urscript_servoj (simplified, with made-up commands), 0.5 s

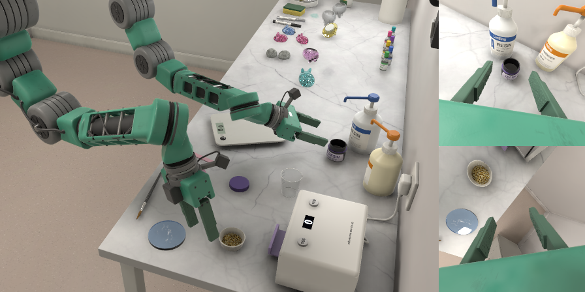R joints 17 -11 59 68 140 120 -115, 525 -394 986, 31 -9 -95, 79 -53 31, 67. L joints -25 25 -5 75 105 68 43, 686 100 939, 82 40 -41, 41 -91 -6, 74. Torso joints 419. Camera 764 -996 1688, -26 75 -60, 94 34 1
right: servoj([0.2970, -0.1911, 1.0354, 1.1809, 2.4372, 2.0920, -2.0010])
right: rq_move(91)
left: servoj([-0.4433, 0.4435, -0.0806, 1.3089, 1.8241, 1.1897, 0.7574])
left: rq_move(74)
set_torso([0.419])

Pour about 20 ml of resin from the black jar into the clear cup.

right: servoj([0.3074, -0.2256, 1.0366, 1.2120, 2.4529, 2.0532, -2.0618])
left: servoj([-0.4494, 0.5783, -0.1390, 1.0965, 1.6676, 1.1803, 1.0402])
